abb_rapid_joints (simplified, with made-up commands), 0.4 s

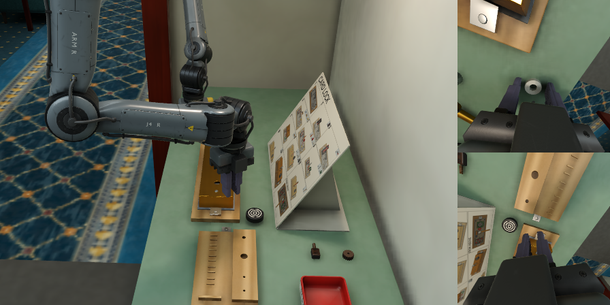R joints -15 11 -13 101 -48 -81 124, 290 -165 131, 0 0 -100, -87 -50 0, 15. L joints 25 51 -103 91 -18 -35 29, 160 296 15, 0 0 -100, -99 -17 0, 48. Torso joints 739. Base. Camera 288 -1109 849, -1 84 -54, 100 2 2
T_ROB_R: MoveAbsJ [-14.7,10.7,-13.4,101.2,-48.0,-81.3,123.6], v10, fine, tool0;
T_ROB_R: g_MoveTo 15.3;
T_ROB_L: MoveAbsJ [24.9,51.2,-102.8,90.9,-18.2,-35.4,29.0], v10, fine, tool0;
T_ROB_L: g_MoveTo 48.3;
Set_torso [739.1];
Set_base [0.0,0.0,0.0];

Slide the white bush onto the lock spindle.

T_ROB_L: MoveAbsJ [25.4,51.0,-103.4,90.6,-18.1,-35.2,29.2], v10, fine, tool0;
T_ROB_L: g_MoveTo 27.3;
Set_base [0.1,0.0,0.0];
